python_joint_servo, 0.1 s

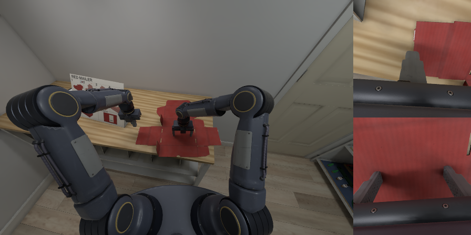R joints -13 50 13 93 -37 52 49, 476 -39 15, 0 0 -100, -1 -100 0, 100. L joints -2 33 -7 91 -19 57 6, 503 262 84, 0 0 -100, -1 -100 0, 0. Torso joints 457. Base. Head 0 49. Camera 50 0 668, 66 0 -75, 0 -100 0
right.servo_j([-0.220, 0.872, 0.222, 1.630, -0.651, 0.901, 0.863])
right.gripper.move(0.100)
left.servo_j([-0.034, 0.570, -0.122, 1.582, -0.339, 0.993, 0.107])
left.gripper.move(0.000)
torso.move(0.457)
base.move(0.000, 0.000, 0.000)
head.move(-0.002, 0.849)

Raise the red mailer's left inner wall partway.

right.servo_j([-0.210, 0.889, 0.225, 1.631, -0.667, 0.889, 0.871])
left.servo_j([-0.010, 0.583, -0.131, 1.692, -0.420, 0.874, 0.163])
